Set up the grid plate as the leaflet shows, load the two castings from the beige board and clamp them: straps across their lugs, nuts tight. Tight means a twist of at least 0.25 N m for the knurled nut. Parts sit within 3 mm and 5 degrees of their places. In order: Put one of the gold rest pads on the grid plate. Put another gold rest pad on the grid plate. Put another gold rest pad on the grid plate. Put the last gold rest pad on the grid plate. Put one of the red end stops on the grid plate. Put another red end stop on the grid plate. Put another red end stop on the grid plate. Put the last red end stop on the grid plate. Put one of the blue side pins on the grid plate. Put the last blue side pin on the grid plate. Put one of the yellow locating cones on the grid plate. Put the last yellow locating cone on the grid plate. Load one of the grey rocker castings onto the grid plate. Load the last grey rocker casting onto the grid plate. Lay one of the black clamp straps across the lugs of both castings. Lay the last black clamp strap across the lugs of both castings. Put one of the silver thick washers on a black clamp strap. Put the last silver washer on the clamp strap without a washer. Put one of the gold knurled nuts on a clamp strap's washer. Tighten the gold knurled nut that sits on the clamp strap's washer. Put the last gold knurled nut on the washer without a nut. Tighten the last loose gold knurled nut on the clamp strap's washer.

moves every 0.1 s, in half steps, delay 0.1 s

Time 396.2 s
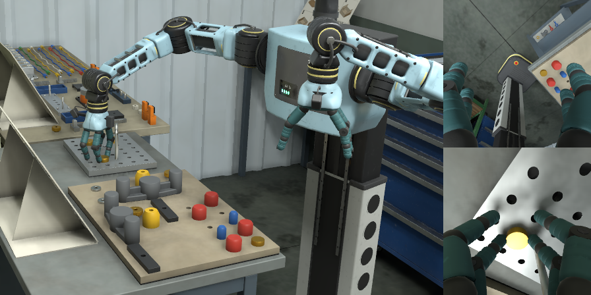C520 R414694767500600500540500592040t519472631i519528632m481522635r481478635e471612811 L549621603500600500403500523111t519566631i519434631m481434631r481566631e620594614

R503494500t500495500i500505500m500504499r500496499
R503478500t500496500i500504500m500505499r500496499
R501456501500502500500t500501500i500499500m500505499r500495499
R501424501t500504500m500507498r500493498
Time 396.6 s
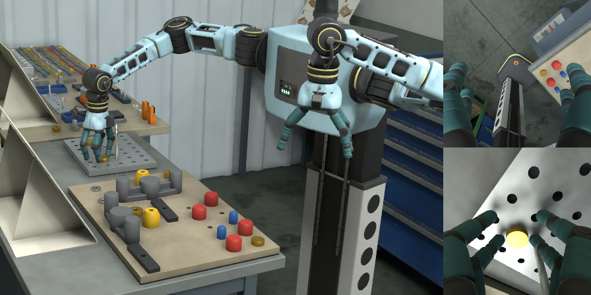C520 R414693767500600500539500592047t519468631i519531632m481526634r481474634e472611811 L549621603500600500403500523111t519566631i519434631m481434631r481566631e620594614

R503394500m500503498r500497498
R504370498500496500500m500501498r500500498
R510356495500488500500m500498499
R521352484501472499500m500498499r500502499
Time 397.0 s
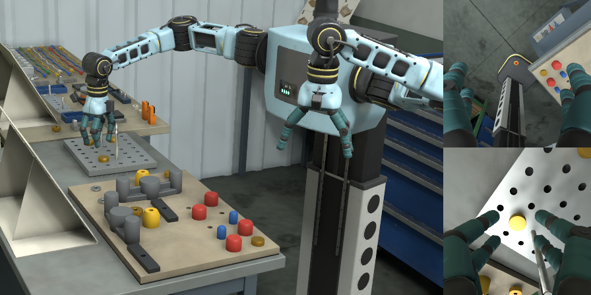C520 R414677767500600499539501592040t519472631i519529632m481529632r481471632e474610814 L549621603500600500403500523111t519566631i519434631m481434631r481566631e620594614

R534356469501454499500
R558378444501436499500i500499500
R577406424501422499500
R593444407501412499500
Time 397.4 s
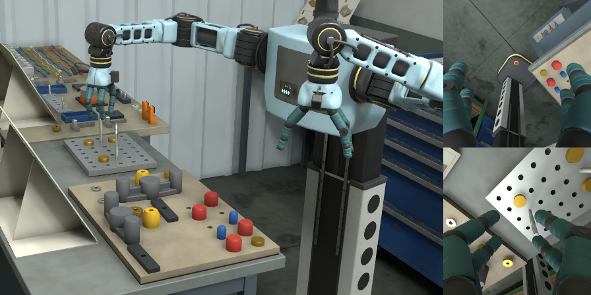C520 R420656761500600499516501599040t519472631i519528632m481528631r481472631e475609814 L549621603500600500403500523111t519566631i519434631m481434631r481566631e620594614

R604476398501408499500
R610502392501406499500
R611520390501406499500
R611528390499406499500
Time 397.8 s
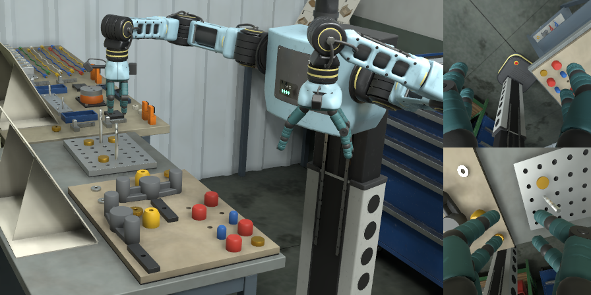C520 R435652745499600501468499595040t519472631i519528632m481528631r481472631e471608811 L549621603500600500403500523111t519566631i519434631m481434631r481566631e620594614

R611532390499404499500e460488446 Le500500500
R613532392499404499500e457484435
R613532392499404499500
R613534392500406497500
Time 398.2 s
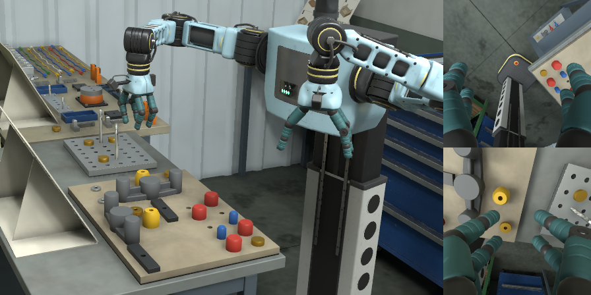C520 R451657728499600501426499568040t519472631i519528632m481528631r481472631e465606801 L549621603500600500403500523111t519566631i519434631m481434631r481566631e620594614

R613534392500406497500
R613534392500406497500
R614534390497406497500
R614534390497404497500e472498361
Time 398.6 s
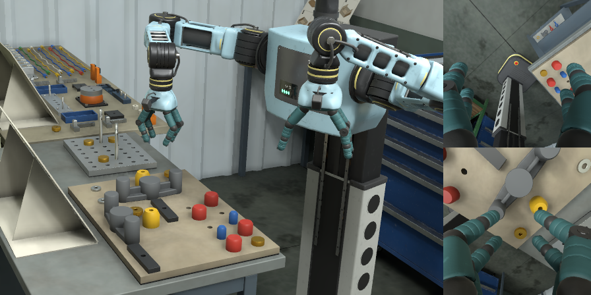C520 R467662711499600501403499524040t519472631i519528632m481528631r481472631e457605784 L549621603500600500403500523111t519566631i519434631m481434631r481566631e620594614

R614534390497404497500e483498352
R613534392499404499500e494500349
R613534392499406499500
R613534392499406499500
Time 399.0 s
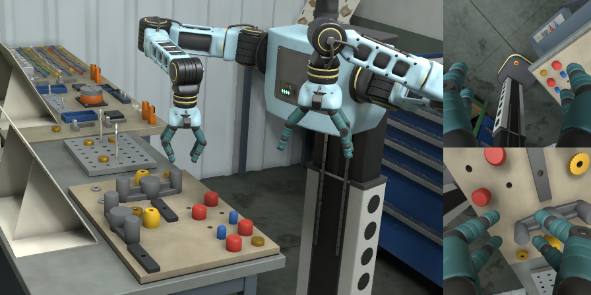C520 R484667694499600501403500474040t519472631i519528632m481528631r481472631e455604761 L550621602500600500403500523111t519566631i519434631m481434631r481566631e620594614

R613534392499406499500
R613534392497406497500
R613534392497406497500
R613534392497404497500
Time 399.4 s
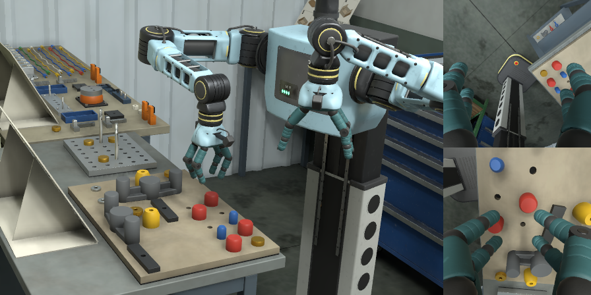C520 R500672677500600501427501431040t519472631i519528632m481528631r481472631e461607737 L550621602500600500403500523111t519566631i519434631m481434631r481566631e620594614

R613534392497406500500
R611536393497410500500
R610538395496420499500
R603540402496436499500
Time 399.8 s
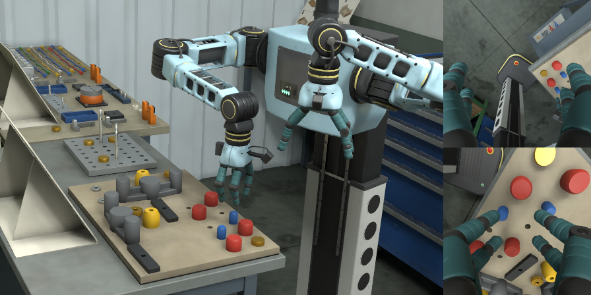C520 R517678660499600502468501405040t519472631i519528632m481528631r481472631e474612718 L550621602500600500403500523111t519566631i519434631m481434631r481566631e620594614

R592540414496454499500
R569542436497472500500
R547540459
R525530479
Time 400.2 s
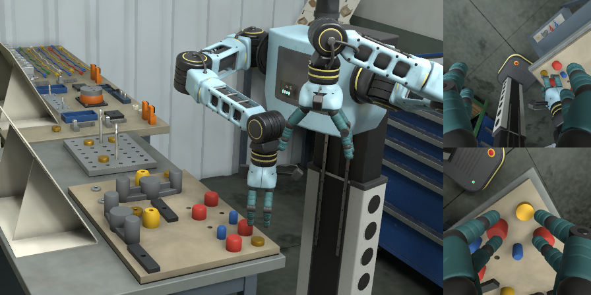C520 R530684646500600501492501400040t519472631i519528632m481528631r481472631e488616707 L550621602500600500403500523111t519566631i519434631m481434631r481566631e620594614

hold
hold
R501502501
hold
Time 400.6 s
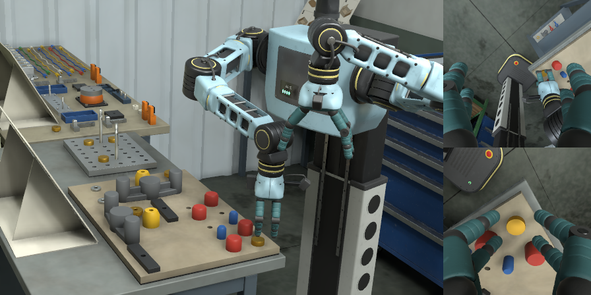C520 R532687644500600501493501400040t519472631i519528632m481528631r481472631e490617706 L550621602500600500403500523111t519566631i519434631m481434631r481566631e620594614

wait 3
R499500504
R499500507
hold
hold
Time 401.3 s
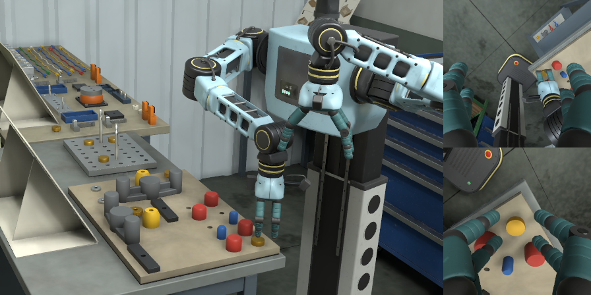C520 R532688644500600500494500400040t519472631i519528632m481528631r481472631e489617707 L550621602500600500403500523111t519566631i519434631m481434631r481566631e620594614

hold
hold
R502516504
R503532506
R503544506
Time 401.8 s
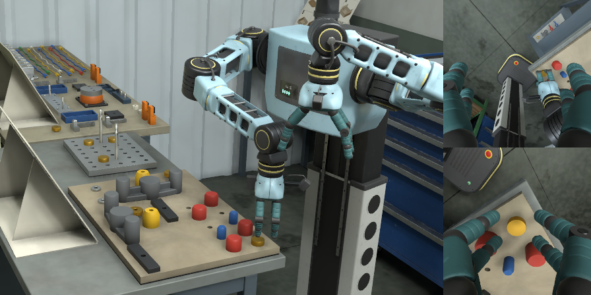C520 R532689645500600500493500400040t519472631i519528632m481528631r481472631e490618707 L550621602500600500403500523111t519566631i519434631m481434631r481566631e620594614

R503542503
R503530503499498499500
hold
R502506504
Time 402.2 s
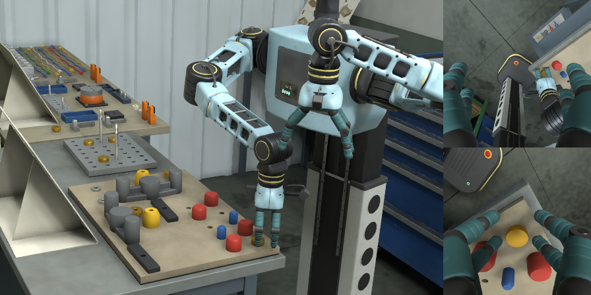C520 R532695645500600500494500400040t519472631i519528632m481528631r481472631e491621706 L550621602500600500403500523111t519566631i519434631m481434631r481566631e620594614

hold
hold
hold
Rm500490501r500510501
Rm500492502r500508502
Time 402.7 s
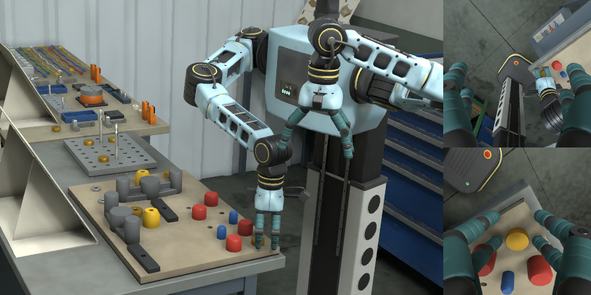C520 R532695645500600500494500400040t519472631i519528632m481527631r481473631e491621707 L550621602500600500403500523111t519566631i519434631m481434631r481566631e620594614

Rm500491501r500509501
Rm500490500r500510500
Rm500489499r500512499
Rm500488499
Rm500488498
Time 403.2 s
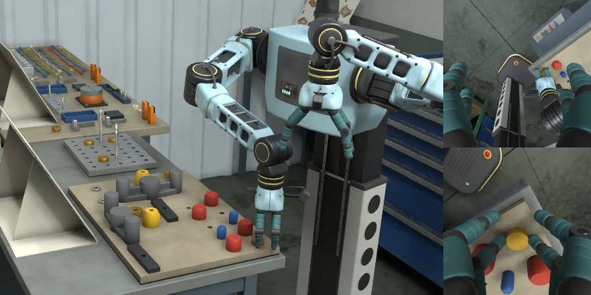C520 R532695645500600500494500400040t519472631i519528632m481522635r481478635e491621707 L550621602500600500403500523111t519566631i519434631m481434631r481566631e620594614

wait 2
R500490503
R500476503
R499462504
R497450506
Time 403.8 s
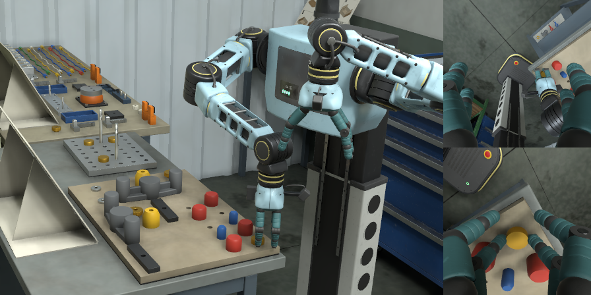C520 R532692645500600500494500400040t519472631i519528632m481521635r481478635e490620707 L550621602500600500403500523111t519566631i519434631m481434631r481566631e620594614

R488434513
R474420525500502500500
R446420548500510500500
R420430570500524500500
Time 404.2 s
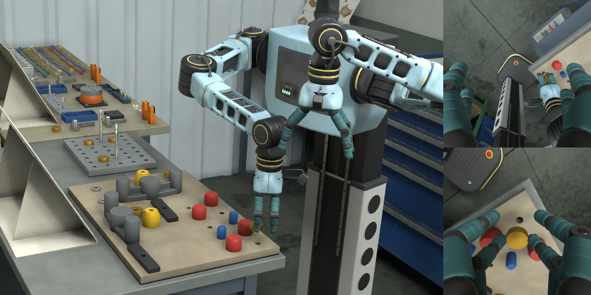C520 R529682648500600499493499400040t519472631i519528632m481521635r481478635e484614709 L550621602500600500403500523111t519566631i519434631m481434631r481566631e620594614

R404448585501546501500
R398464591503568500500
R402476589503586500500
R409482585503596500500
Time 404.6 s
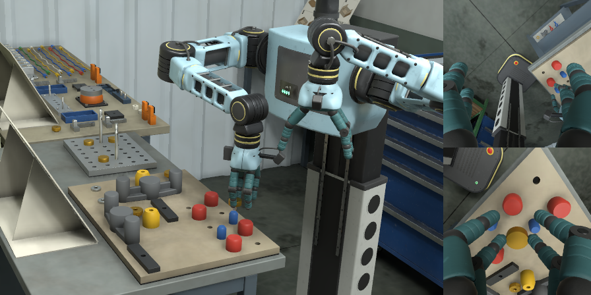C520 R514675660500600499464499407040t519472631i519528632m481521635r481478635e470609723 L549621602500600500403500523111t519566631i519434631m481434631r481566631e620594614

R413484581503600500500
R418484579503600500500
R418484579501600501500e453482593
R419484580501600501500
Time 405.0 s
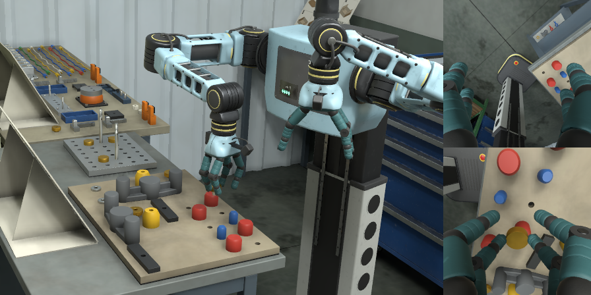C520 R501672672500600500422500437040t519472631i519528632m481521635r481478635e461608737 L550621602500600500403500523111t519566631i519434631m481434631r481566631e620594614

R419486583500602500500
R422484583501602499500
R423484584501602499500
R425484586503600500500
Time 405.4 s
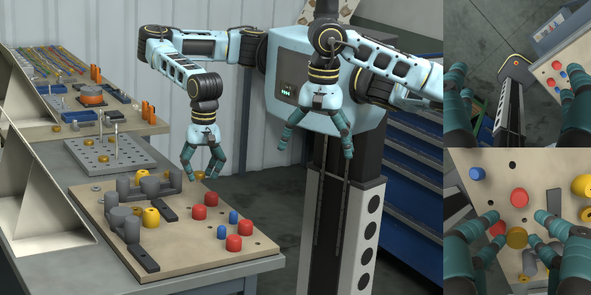C520 R489670685500600499401500486040t519472631i519528632m481521635r481478635e456606754 L550621602500600500403500523111t519566631i519434631m481434631r481566631e620594614

R426484587503600500500
R428484589503602500500
R431484588501602501500
R432484590501602501500e510496606
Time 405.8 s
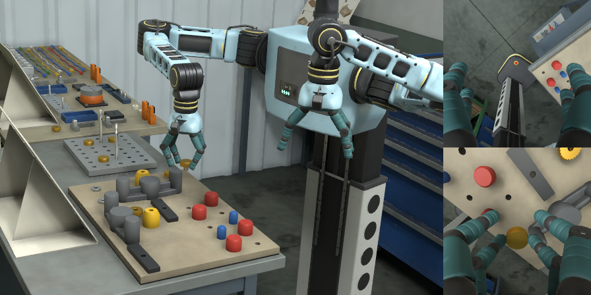C520 R478668698500600499408501539040t519472631i519528632m481521635r481478635e455606771 L550621602500600500403500523111t519566631i519434631m481434631r481566631e620594614

R434484591501600501500e517496604
R439484588501596499500e523496598
R455488565501572499500
R474492539
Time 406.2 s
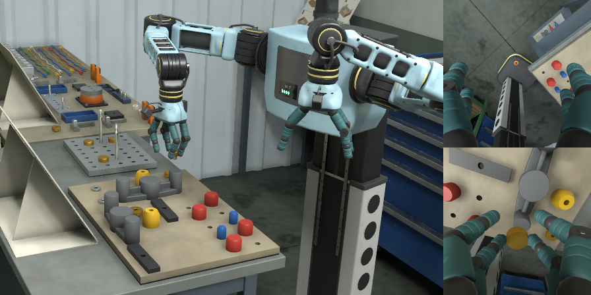C520 R469666709500600499434501575040t519472631i519528632m481521635r481478635e457605784 L550621603500600500403500523111t519566631i519434631m481434631r481566631e620594614

R489496517
hold
R500500503501502501500
hold
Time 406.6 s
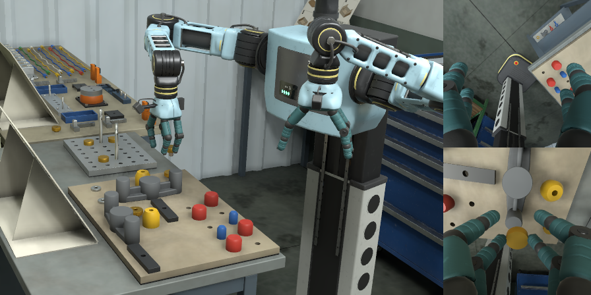C520 R467665712500600500444500583040t519472631i519528632m481521635r481478635e459605789 L549621602500600500403500523111t519566631i519434631m481434631r481566631e620594614

hold
R483494530500530500500
R465488558500560500500
R450484582500584500500
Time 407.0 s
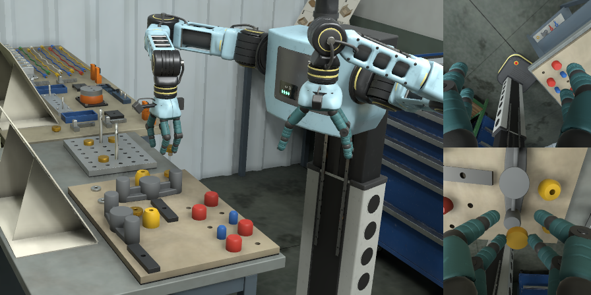C520 R466665714500600500450500586040t519472631i519528632m481521635r481478635e459605789 L550621602500600500403500523111t519566631i519434631m481434631r481566631e620594614

R446482592500594500500
R446482598500598500500
R448482599501600501500
R449480598501600501500
